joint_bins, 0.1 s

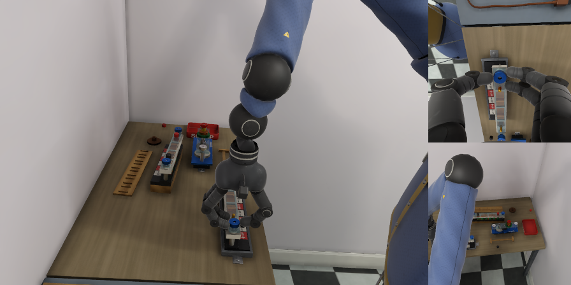R joints 131 -2 -125 126 -39 15 -172, 495 122 83, 0 0 -100, 91 41 0, 22, tips 0 -23 159, 15 21 160, -15 21 160. Torso joints 591. Base. Camera 265 726 611, 40 -80 -45, -87 -48 8

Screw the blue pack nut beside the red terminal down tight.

128 128 128 128 128 128 127 31 128 128 128 128 124 128 128 124 128 128 128 128 128
